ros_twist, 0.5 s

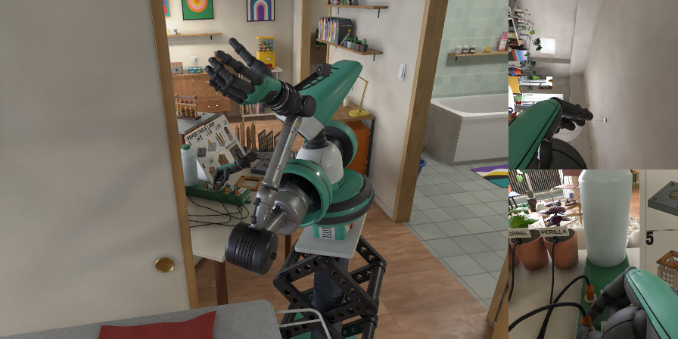R 589 -263 74, 18 62 -77, 97 -25 2, 1, tips 17 35 123, 16 57 124, 6 45 63, -10 43 56, -22 42 51. L 106 465 801, 66 25 71, 24 -96 11, 96, tips 15 12 123, 21 -106 124, 4 -106 125, -13 -107 122, -28 -104 102. Base. Camera -237 1106 891, 38 -82 -42, -91 -41 -3

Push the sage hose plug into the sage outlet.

right_twist: {linear: {x: -0.001, y: -0.001, z: -0.019}, angular: {x: 0.00, y: -0.02, z: -0.01}}
right_gripper: {position: 0.000}
right_thumb: {thumb_x: -0.002, thumb_y: -0.002, thumb_z: 0.001}
right_index: {index_x: 0.000, index_y: 0.000, index_z: 0.000}
right_middle: {middle_x: 0.000, middle_y: 0.000, middle_z: 0.000}
right_ring: {ring_x: 0.000, ring_y: 0.000, ring_z: 0.000}
right_little: {little_x: 0.000, little_y: 0.000, little_z: 0.000}
left_twist: {linear: {x: 0.000, y: 0.000, z: 0.000}, angular: {x: 0.00, y: 0.00, z: 0.00}}
left_gripper: {position: 0.096}
left_thumb: {thumb_x: 0.000, thumb_y: 0.000, thumb_z: 0.000}
left_index: {index_x: 0.000, index_y: 0.000, index_z: 0.000}
left_middle: {middle_x: 0.000, middle_y: 0.000, middle_z: 0.000}
left_ring: {ring_x: 0.000, ring_y: 0.000, ring_z: 0.000}
left_little: {little_x: 0.000, little_y: 0.000, little_z: 0.000}
cmd_vel: {linear: {x: 0.000, y: 0.000}, angular: {z: 0.000}}
